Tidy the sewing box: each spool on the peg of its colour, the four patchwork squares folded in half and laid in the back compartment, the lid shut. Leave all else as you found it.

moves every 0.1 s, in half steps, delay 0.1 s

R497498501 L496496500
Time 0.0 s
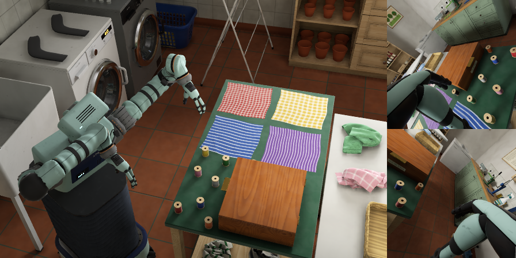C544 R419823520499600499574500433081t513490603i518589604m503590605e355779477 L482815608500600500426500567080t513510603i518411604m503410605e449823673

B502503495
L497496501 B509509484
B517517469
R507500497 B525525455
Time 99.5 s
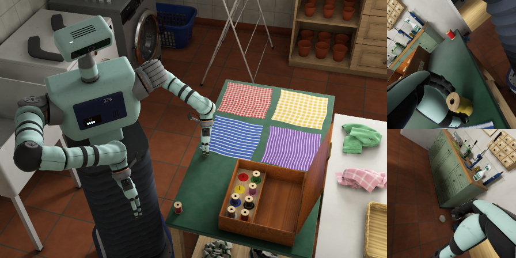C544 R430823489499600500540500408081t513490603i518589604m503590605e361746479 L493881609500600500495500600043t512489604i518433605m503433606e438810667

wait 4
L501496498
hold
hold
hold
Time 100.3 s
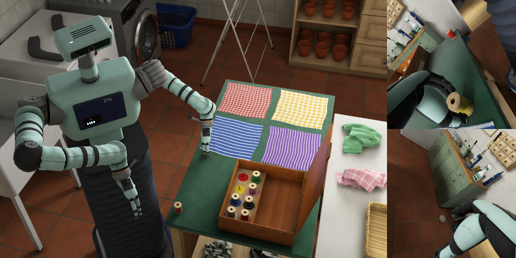C544 R430823489499600500540500408081t513490603i518589604m503590605e361746479 L493881609500600500495500600043t512489604i518433605m503433606e438810667

Lt500494500i500505500m500505500
hold
Lm500505500
Lt500495500i500504500m500506500
Lt500496500i500504500m500506500
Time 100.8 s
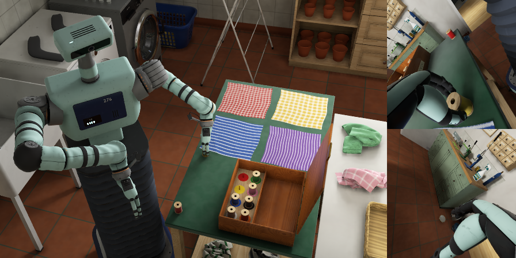C544 R430823489499600500540500408081t513490603i518589604m503590605e361746479 L493881609500600500495500600033t513484605i517437605m503438606e438810667

Lt500496500i500504500m500506500
Lt500496500i500504500m500506500
Lt500501500i500504501m500501500
Lt500497499i500501500m500501499
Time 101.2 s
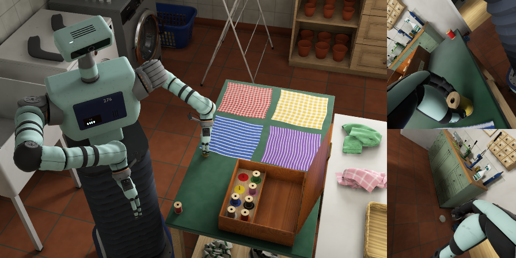C544 R430823489499600500540500408081t513490603i518589604m503590605e361746479 L493881609500600500495500600026t513482605i517441605m503444606e438810667

Lt500493498i500502499m500502498
Lt501488497i500504498m500504498
Lt501488498i500506499
Li500506499
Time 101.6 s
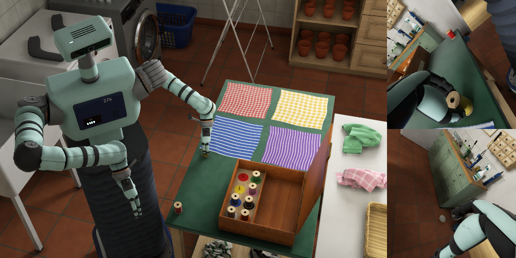C544 R430823489499600500540500408081t513490603i518589604m503590605e361746479 L493881609500600500495500600025t513480604i518441605m503444605e438810667

hold
hold
L498474499
L498452499
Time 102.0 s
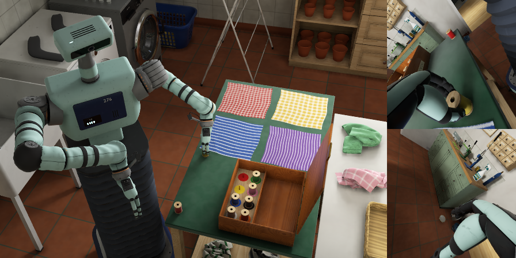C544 R430823489499600500540500408081t513490603i518589604m503590605e361746479 L493880608500600500495500600024t513480604i518441605m503444605e438810667

L497442501
L497438501e497470517
L499430497e490482508
L501424494e487494502
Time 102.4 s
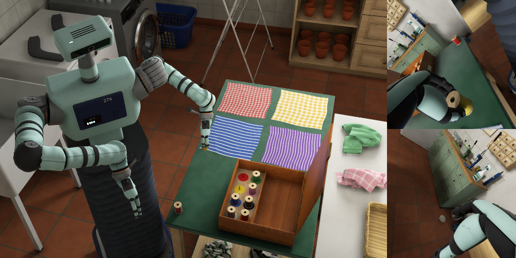C544 R430823489499600500540500408081t513490603i518589604m503590605e361746479 L493867608500600500495500600024t513480604i518441605m503444605e438803671

L503436490e494502499
L506452485e505510496
L512472477500502500500e516524489
L520488466500504500500e533528487
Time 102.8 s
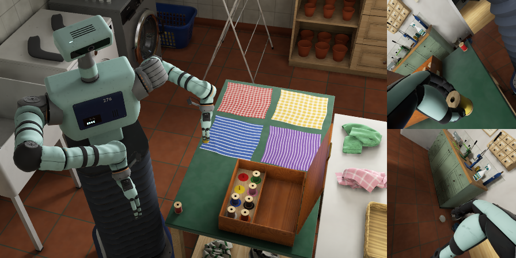C544 R430823489499600500540500408081t513490603i518589604m503590605e361746479 L494855606500600500495500600024t513479604i518441605m503444605e437803671

L529494452498506499500e557524487
L533496441498506499500e570524484
L539496430500504500500e581530474
L543494423500504500500e589532464
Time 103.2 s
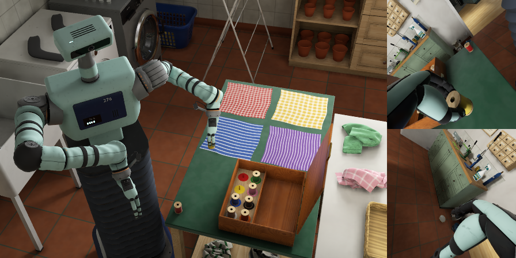C544 R430823489499600500540500408081t513490603i518589604m503590605e361746479 L501855594500600500499500600024t513479604i518441605m503444605e449809667

L548494419501504498500e594524458
L548494415499504497500e598514453
L547494416498504499500e590512446
L545496420498506499500e581516439
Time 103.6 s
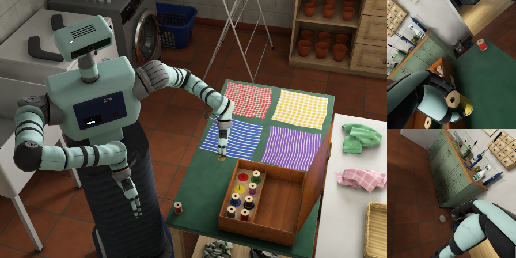C544 R430823489499600500540500408081t513490603i518589604m503590605e361746479 L513854576500600500503500600024t513479604i518441605m503444605e470814658

L542496425e569514439
L539494430499504497500e557512439
L534494439499504497500e548510443
L528496449498504499500e537506450
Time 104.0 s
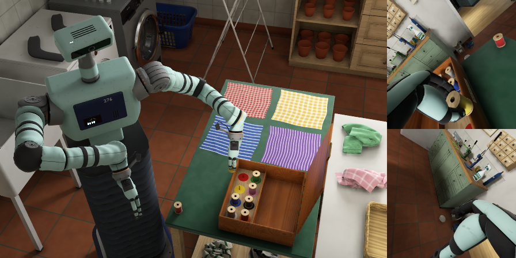C544 R430823489499600500540500408081t513490603i518589604m503590605e361746479 L522854559500600500507500600024t513479604i518441605m503444605e486817644

L521502461i499507498m501504499e525508459
L516508470498502499500
L512526477
L507542484
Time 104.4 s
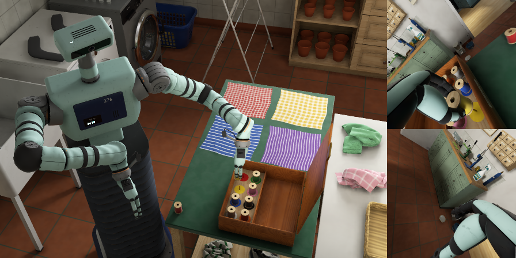C544 R430823489499600500540500408081t513490603i518589604m503590605e361746479 L528857550500600500509500600024t513480605i517442605m504444605e493818635

L502534492
L498516499
hold
L498498503501500498500
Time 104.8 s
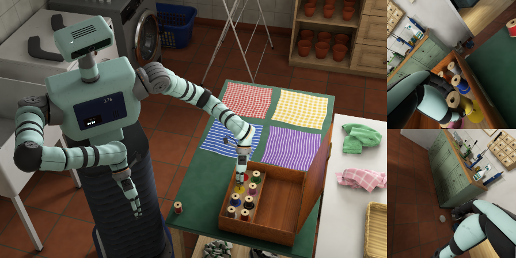C544 R430823489499600500540500408081t513490603i518589604m503590605e361746479 L529863549500600500509500600024t513480605i517442605m504444605e492822631

hold
hold
L497498501
L498502499
L498504499
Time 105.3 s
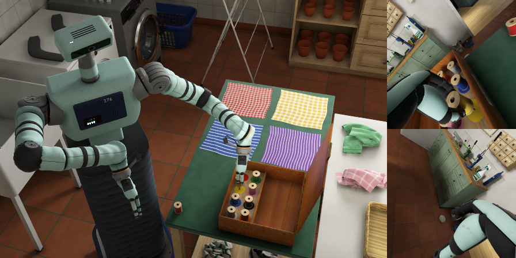C544 R430823489499600500540500408081t513490603i518589604m503590605e361746479 L529864549500600500509500600024t513480605i517442605m504444605e492822631

L498506499
L496508500
L496508500
L497506501
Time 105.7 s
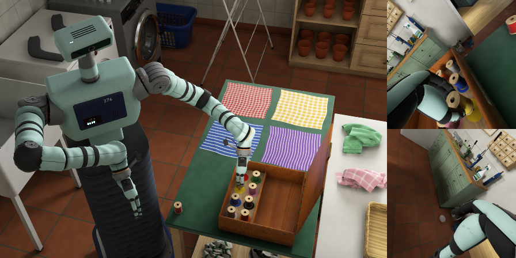C544 R430823489499600500540500408081t513490603i518589604m503590605e361746479 L529866548500600500509500600024t513480605i517442605m504444605e491823630

L499506502
L499508502
L497508501
L497506501
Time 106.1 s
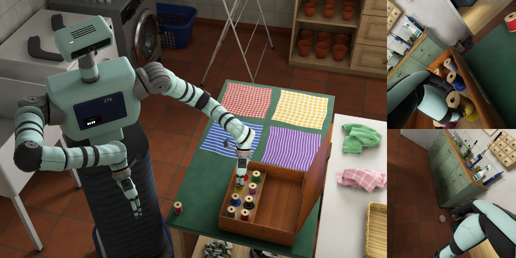C544 R430823489499600500540500408081t513490603i518589604m503590605e361746479 L529868549500600500509500600024t513480605i517442605m504444605e490823630

L497506501
L497508501
L497508501
L497506501e492510493
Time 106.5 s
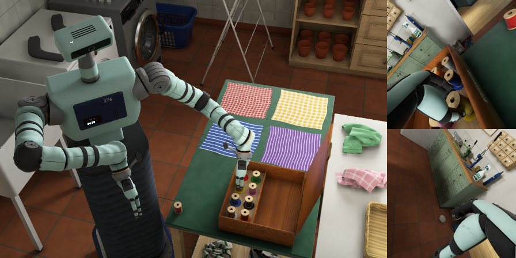C544 R430823489499600500540500408081t513490603i518589604m503590605e361746479 L529871548500600500509500600024t513480605i517442605m504444605e490824629

L497502501
hold
hold
Lt500490497m500503499
hold
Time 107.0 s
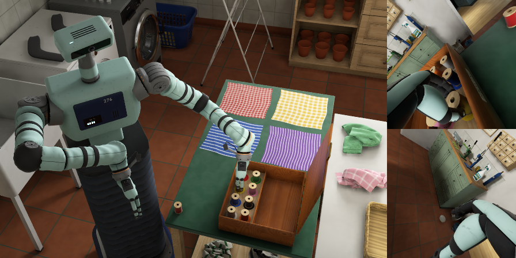C544 R430823489499600500540500408081t513490603i518589604m503590605e361746479 L529872548500600500509500600024t513480605i517442605m504444605e488826628

hold
L496496502
hold
hold
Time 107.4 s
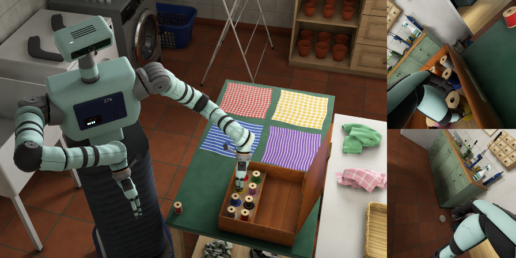C544 R430823489499600500540500408081t513490603i518589604m503590605e361746479 L528872549500600500509500600024t512480604i517442605m504444605e488826629

Lt500492499i500505499m500502500
Lt500497500i500502500m500501500
Lt500501500i500499500m500499500
Lt500501500i500499500
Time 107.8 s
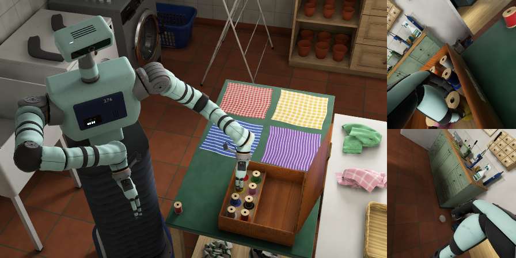C544 R430823489499600500540500408081t513490603i518589604m503590605e361746479 L528872549500600500509500600026t512481604i518441605m503443606e488826629

Lt500502500i500498500m500498500
Lt500502500i500498500m500497500
Lt500505500i500495500m500494500
Lt501505500i500495500m500493500
